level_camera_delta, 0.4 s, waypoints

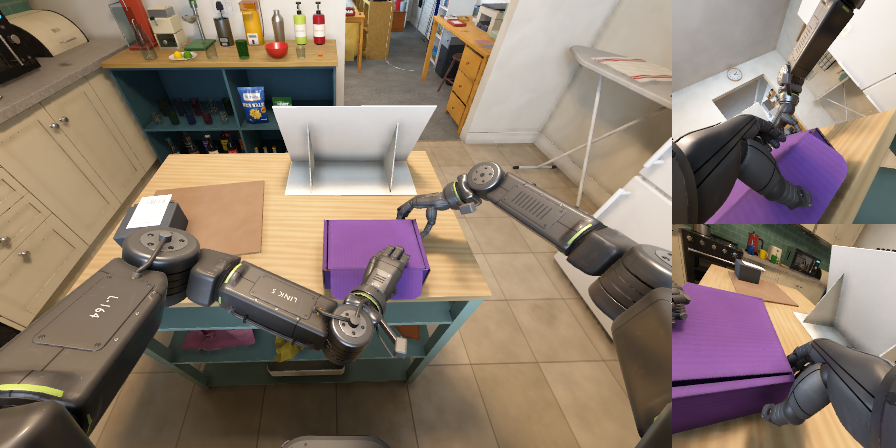R 190 500 450, -26 94 -24, -79 -7 61, 48, tips 13 9 104, 17 70 105, 3 70 105, -11 70 102, -23 72 92. L 128 478 300, 38 77 52, -37 64 -68, 68, tips 14 2 105, 18 -79 105, 3 -78 105, -11 -79 102, -23 -80 90. Base. Head 0 47. Camera 1415, 0 73 68, 100 0 0

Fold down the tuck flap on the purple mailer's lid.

R500500500500500500499t500500500i502497500m500500500r500500500l500500500 L499496513503500500487t495495500i500499500m500500500r500500500l500500500 B500500500
